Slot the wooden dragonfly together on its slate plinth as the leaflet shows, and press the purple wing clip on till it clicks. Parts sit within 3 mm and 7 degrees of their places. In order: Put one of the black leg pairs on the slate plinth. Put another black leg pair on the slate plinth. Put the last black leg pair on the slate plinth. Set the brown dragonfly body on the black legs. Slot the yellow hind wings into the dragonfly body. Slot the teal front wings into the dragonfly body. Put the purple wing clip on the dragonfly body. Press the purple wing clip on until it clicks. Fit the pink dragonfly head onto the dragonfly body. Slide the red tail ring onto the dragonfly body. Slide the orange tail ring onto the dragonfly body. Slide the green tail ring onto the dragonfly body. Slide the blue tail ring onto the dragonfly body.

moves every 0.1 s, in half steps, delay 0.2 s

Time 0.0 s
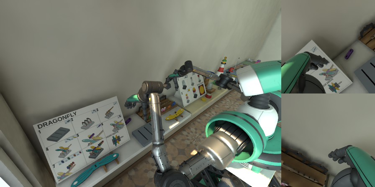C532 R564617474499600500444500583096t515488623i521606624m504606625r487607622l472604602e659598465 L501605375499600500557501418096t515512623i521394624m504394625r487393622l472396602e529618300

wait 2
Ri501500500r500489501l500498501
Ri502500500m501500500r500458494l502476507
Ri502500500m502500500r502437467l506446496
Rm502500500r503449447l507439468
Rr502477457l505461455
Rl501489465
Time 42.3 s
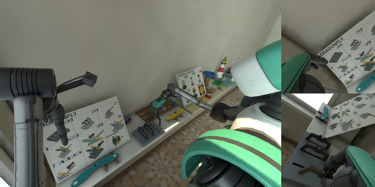C532 R532650417499600492417495445001t515537624i524553625m506553625r490543556l478542551e620618396 L442573315500600500564500423096t515512623i521394624m504394625r487393622l472396602e480584241

R493506484i499496499l500500499
hold
hold
hold
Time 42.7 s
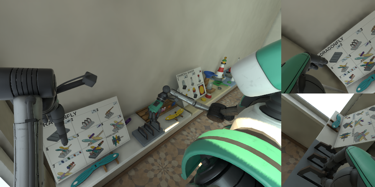C532 R529651411502600491423495436001t515537624i524554625m506553625r490543556l478542551e617618395 L442573315500600500564500423096t515512623i521394624m504394625r487393622l472396602e480584241

R500502500495498504500
R500504500492498505500
R500508500493498503500
R500508500
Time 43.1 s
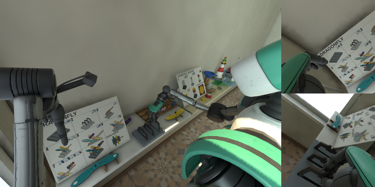C532 R529652411500599489424493436001t515537624i524554626m506553625r490543556l478542551e617618395 L442573315500600500564500423096t515512623i521394624m504394625r487393622l472396602e480584241

R500510500
R500508500
R499506502
R498504503
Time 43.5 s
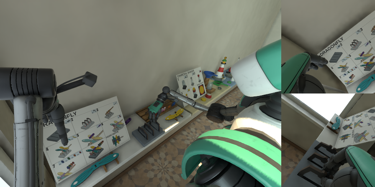C532 R529654411500599487424491436001t515537624i524554626m506553625r490543556l478542551e617619395 L442573315500600500564500423096t515512623i521394624m504394625r487393622l472396602e480584241

R499504502505500503500
R502504497508500507500
R507506492509500508500
R507504492509500508500
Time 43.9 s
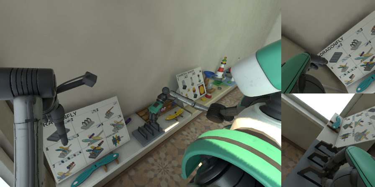C532 R529655412498599489424491435001t515537624i524554626m506553625r490543556l478542551e618619394 L442573315500600500564500423096t515512623i521394624m504394625r487393622l472396602e480584241

hold
hold
hold
R501506498t501512496i499494497m499492496
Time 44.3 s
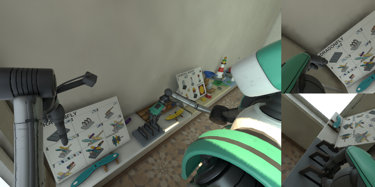C532 R530656411494600494424491435001t515537624i524554626m506553625r490543556l478542551e621621393 L442573315500600500564500423096t515512623i521394624m504394625r487393622l472396602e480584241

R501510498501500503500
R503510499t501513496
R503506499t500510497i499496499m500494497
Rt500503499i499499500m500498499
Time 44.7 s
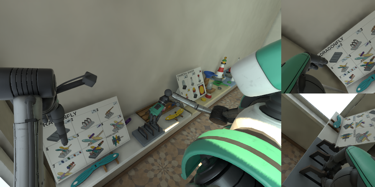C532 R530657411493600494424491435001t515537624i524554625m506553625r490543556l478542551e622621393 L442573315500600500564500423096t515512623i521394624m504394625r487393622l472396602e480584241

Rt500499500i500501500m500501500
Rt500499500i500501500m500502500
Rt500499500i500502500m500502500
Rt500498500i500503500m500502500
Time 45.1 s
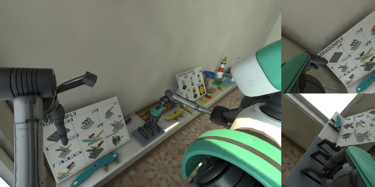C532 R530658411493600494425490435005t515535624i524555626m506555625r490543556l478542551e622621392 L442573315500600500564500423096t515512623i521394624m504394625r487393622l472396602e480584241

Rt500495500i500506500m500506500r500499501l500499501
Rt500496500i500506500m500506500r500499502l501497503
Rt500498500m500505500r500498506l500499504
Rr500499504l501499503
Rr500497504l501500505
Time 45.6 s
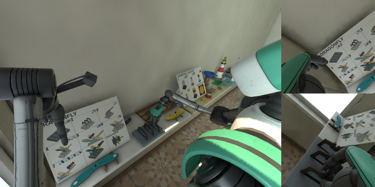C532 R530658411493600494425490435015t515531624i524561625m506561625r490542557l478540552e622621392 L442573315500600500564500423096t515512623i521394624m504394625r487393622l472396602e480584241

Rr500499505
R500496500l500500504
R500482500r500501503
R500468500
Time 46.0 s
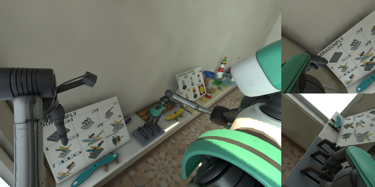C532 R530658411493600494425490435016t515531624i524562626m506562625r490540564l479539558e622621392 L442573315500600500564500423096t515512623i521394624m504394625r487393622l472396602e480584241

R500464507500506500500
R504470516500514500500
R506480529499526497500
R509490538499534497500
